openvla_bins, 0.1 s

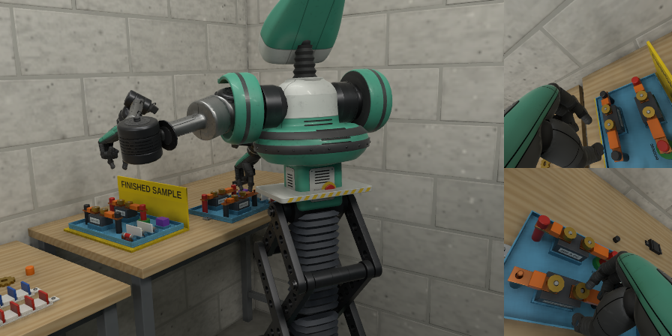R -23 70 1687, 9 99 12, -60 -4 80, 23, tips 15 21 124, 14 75 126, 6 43 74, -10 40 66, -21 39 60. L -418 -10 1477, 3 98 20, 92 5 -39, 17, tips 15 -24 124, 15 -69 125, 7 -44 74, -10 -40 66, -22 -39 59. Base. Camera 502, -3 -98 -20

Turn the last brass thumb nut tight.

129 128 128 127 87 119 63 128 128 128 128 128 127 128 128 128 128 128 128 128 128 128 128 128 128 128 128 128 46 128 128 128 128 128 128 128 128 128 128 128 128 128 128 128 128 128 128
